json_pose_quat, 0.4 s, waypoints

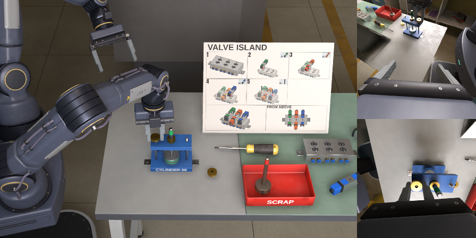R 465 -102 918, 0 0 -100, 99 -16 0, 29. L 410 211 978, 16 -74 -65, -98 -16 -6, 110. Base. Camera 245 -1216 2037, 19 71 -68, 97 -26 0
{"right": {"position": [0.465, -0.102, 0.918], "rotation": [0.001, -0.760, -0.649, 0.000], "gripper": 0.029}, "left": {"position": [0.410, 0.211, 0.978], "rotation": [0.248, 0.685, -0.598, 0.334], "gripper": 0.110}, "base": [0.000, 0.000, 0.000]}

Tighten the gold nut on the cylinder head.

{"right": {"rotation": [0.001, -0.776, -0.631, -0.001], "gripper": 0.044}}
